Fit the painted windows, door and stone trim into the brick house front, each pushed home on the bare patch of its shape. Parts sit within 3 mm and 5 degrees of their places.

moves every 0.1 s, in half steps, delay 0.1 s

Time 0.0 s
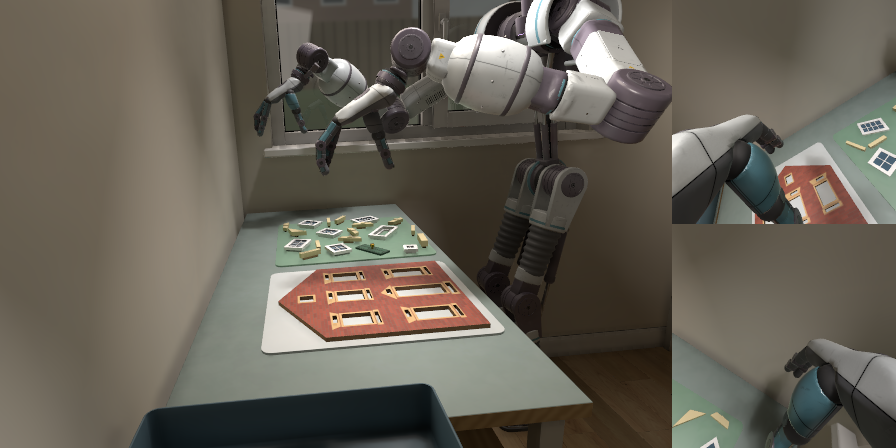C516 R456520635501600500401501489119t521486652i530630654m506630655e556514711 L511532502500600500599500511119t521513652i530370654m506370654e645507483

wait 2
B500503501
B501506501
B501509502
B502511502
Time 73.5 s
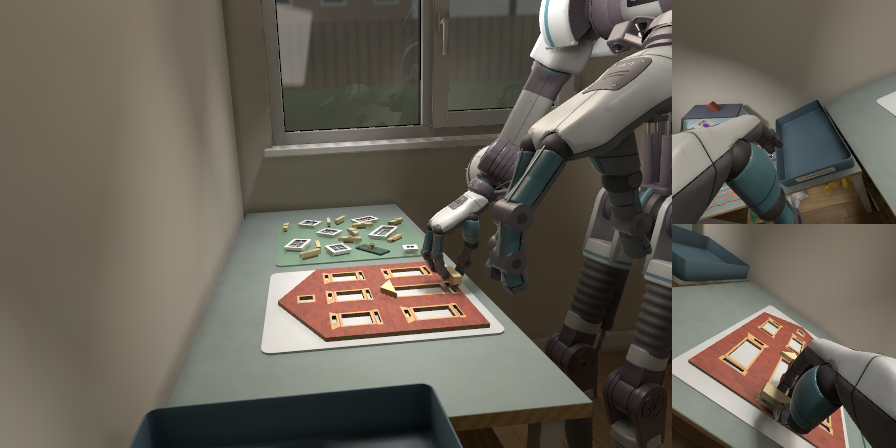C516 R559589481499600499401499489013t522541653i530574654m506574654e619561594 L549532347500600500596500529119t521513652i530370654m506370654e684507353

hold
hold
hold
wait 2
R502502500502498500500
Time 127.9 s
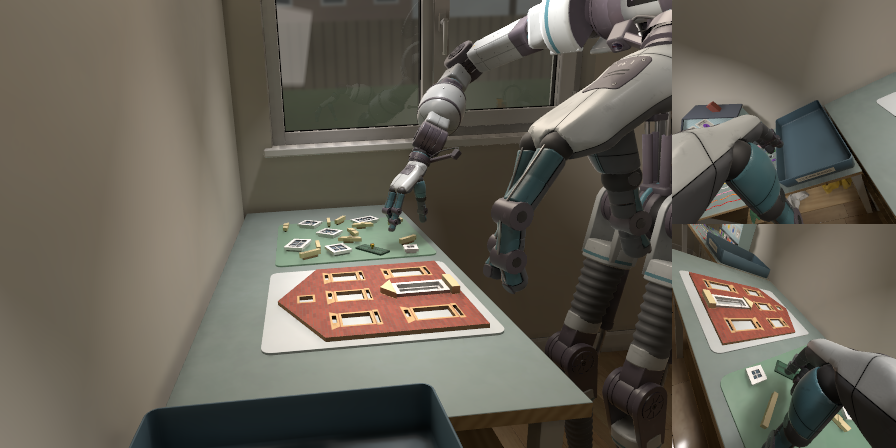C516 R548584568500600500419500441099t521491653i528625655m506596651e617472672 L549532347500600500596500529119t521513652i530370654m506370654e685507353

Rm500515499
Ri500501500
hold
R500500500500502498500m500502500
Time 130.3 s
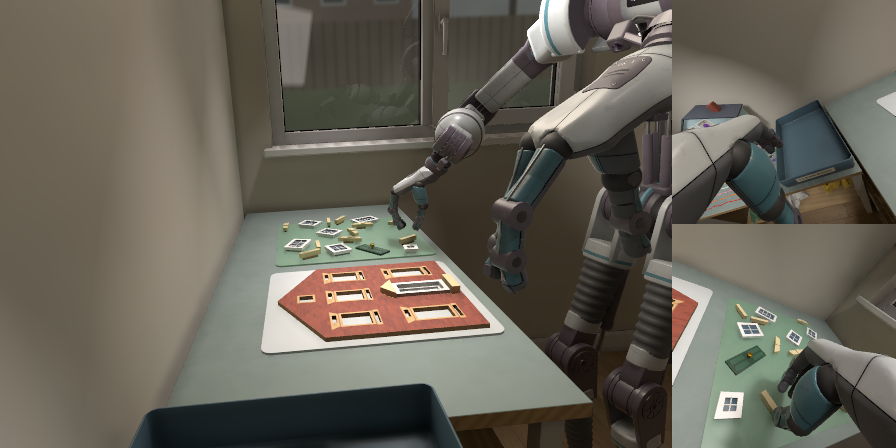C516 R550587568500600499414500551023t522537653i529580655m506580655e623514658 L549532347500600500596500529119t521513652i530370654m506370654e684507353

R500506500502540500500t500501500i500499500m500499500
R500506498502536500500t500503500i500498500m500499500
R500506498502530500500t500503499i500498499m500499500
R502508500502522500500t499500500i500501500
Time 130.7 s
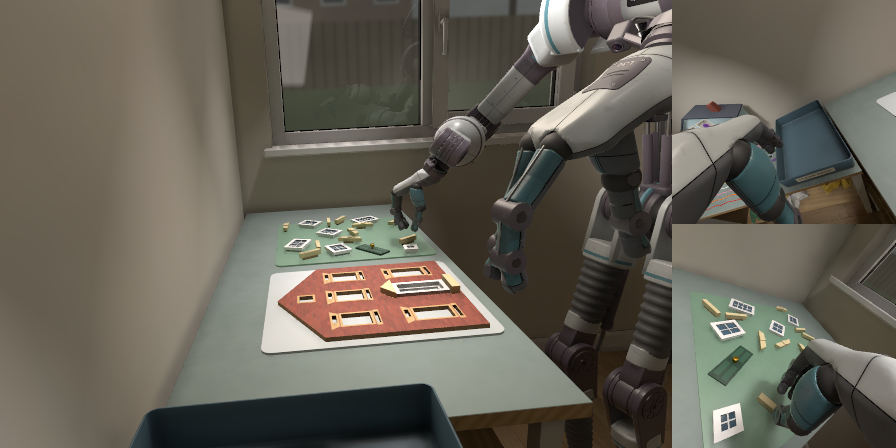C516 R550587568499600499431500573020t522538653i529577655m506578654e624525650 L549532347500600500596500529119t521513652i530370654m506370654e685507353

R500508500500514500500t500499500
R500508500500508500500
hold
hold
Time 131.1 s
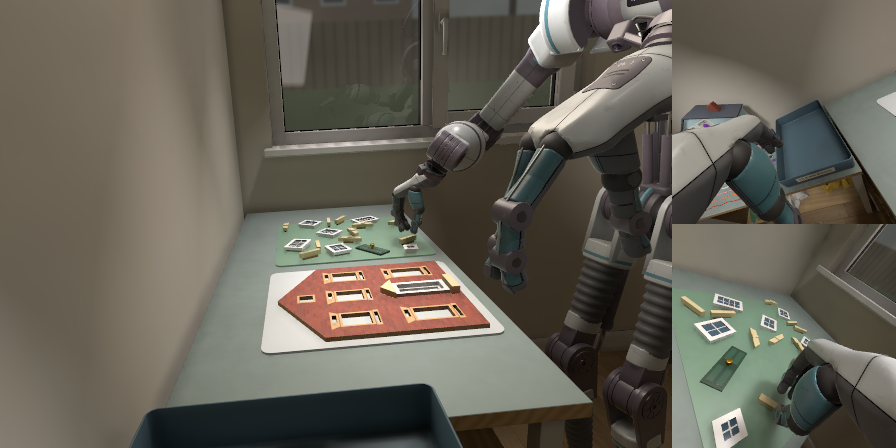C516 R550589568500600500440500580019t522539653i529578655m506578654e625530646 L549532347500600500596500529119t521513652i530370654m506370654e685507353

hold
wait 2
R500508500
R500514500502498500500
R500522500
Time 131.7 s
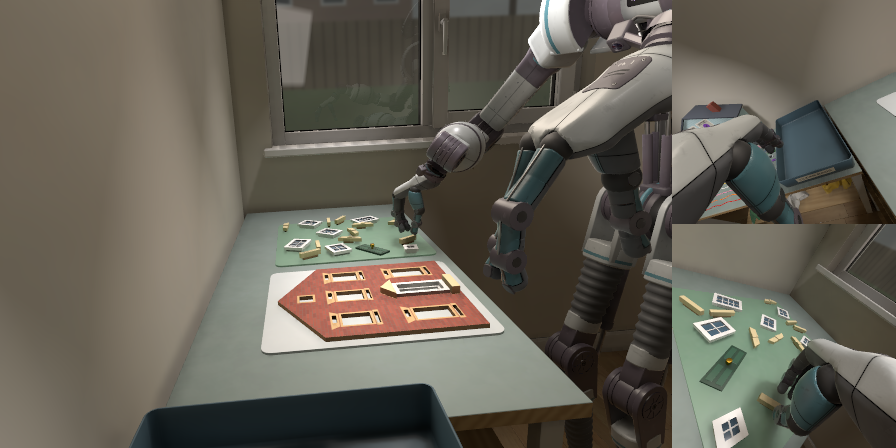C516 R550590568500600500440500580019t522538653i529578655m506578654e625531646 L549532347500600500596500529119t521513652i530370654m506370654e685507353

R500522500t500501500i500498500m500499500
R500522500t500504500i500495500m500496500
R500516500i500495500m500496500
R500508500t500504500i500494500m500496500
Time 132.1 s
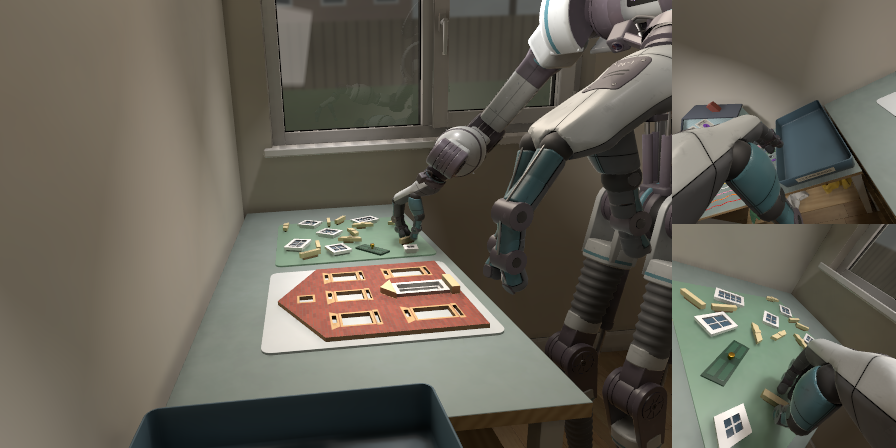C516 R550594568500600501440499580017t522539653i529576655m506576654e626532645 L549532347500600500596500529119t521513652i530370654m506370654e685507353

R500504500t500504500i500494500m500495500
Rt500504500i500494500
Rt500499500i500499499m500495500
Rt500504499i500496499m500500499
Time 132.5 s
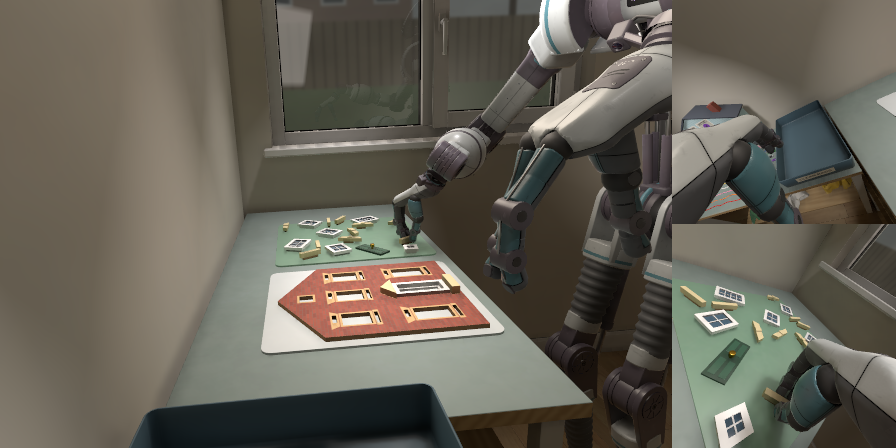C516 R550595568500600501440499580008t522542654i529570655m506571655e626532645 L549532347500600500596500529119t521513652i530370654m506370654e685507353

Rt501511496i500493497m500498498
Rt501519494i500489496m500497498
Rt502519494i500488495
Rt502517495m501495498
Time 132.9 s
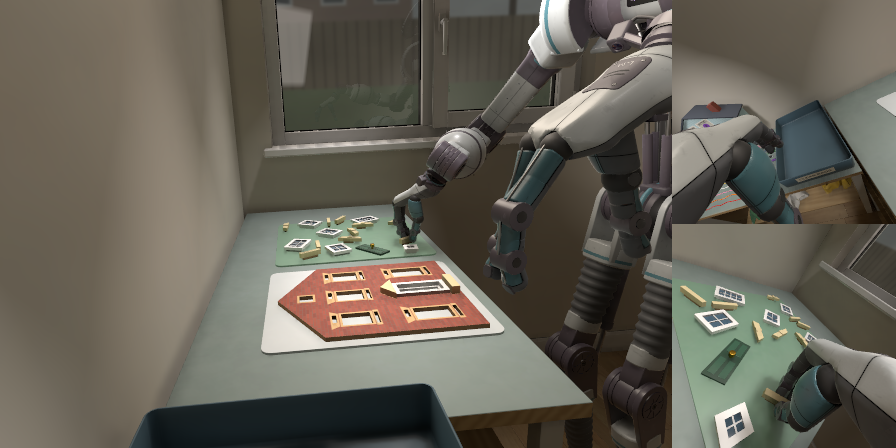C516 R550595568500600501440499580007t521543653i530570655m506571654e626532645 L549532347500600500596500529119t521513652i530370654m506370654e685507353

hold
R500498500
R500484500e491492506
R500466498e485488507
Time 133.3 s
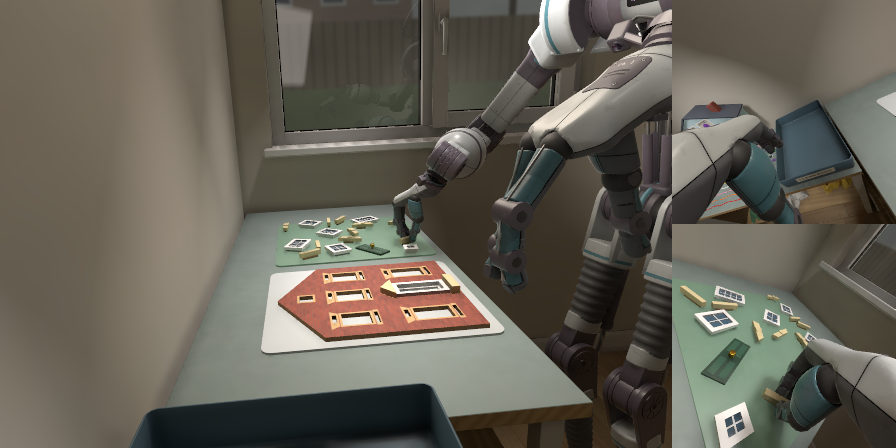C516 R550595568500600501440499580006t521544653i530569655m506571654e626532645 L549532347500600500596500529119t521513652i530370654m506370654e685507353

R490452482500492500500
R475450462500484500500
R462466439500474500500
R454486422500466500500
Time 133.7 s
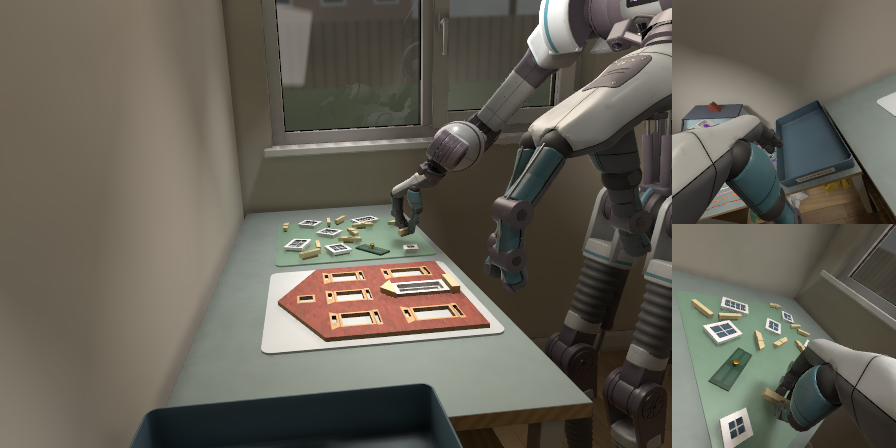C516 R548587565499600501436499576006t521544653i530569655m506571654e621531644 L549532347500600500596500529119t521513652i530370654m506370654e684507353

R450496413500462500500
R448498413500462502500e449512456
R448500413500462502500e450508458
R448500413498462502500e452506457
